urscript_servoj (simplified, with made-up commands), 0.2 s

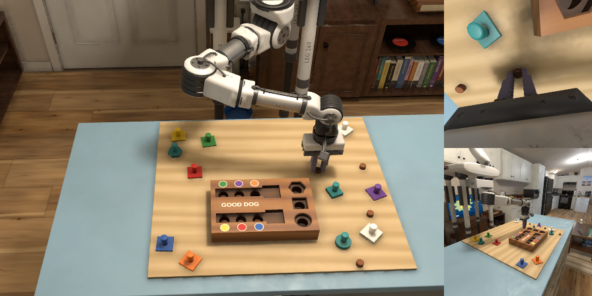R joints 44 95 -96 125 91 -82 80, 613 122 29, 0 0 -100, 2 -100 0, 18. Torso joints 612. Base. Camera 1590 -194 1093, -71 2 -71, 3 100 0
servoj([0.7688, 1.6646, -1.6774, 2.1888, 1.5861, -1.4304, 1.3971])
rq_move(213)
set_torso([0.612])
set_base([0.000, 0.000, 0.0000])

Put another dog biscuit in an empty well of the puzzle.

servoj([0.7771, 1.6841, -1.6554, 2.1905, 1.6141, -1.4370, 1.3888])
rq_move(222)
set_torso([0.613])
set_base([0.000, 0.000, -0.0001])
